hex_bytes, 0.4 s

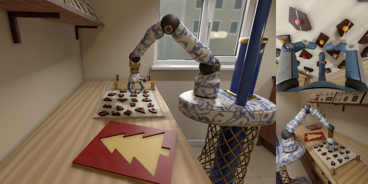R -18 377 1070, 0 100 -1, -94 0 -34, 26, tips 0 -25 133, 16 9 133, -16 9 133. Base. Camera 435, 1 32 95, 100 -2 0

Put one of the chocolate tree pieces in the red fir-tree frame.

8057F58B0800800800E1980081E7EC7DE7EA7E68227F17E6800800800
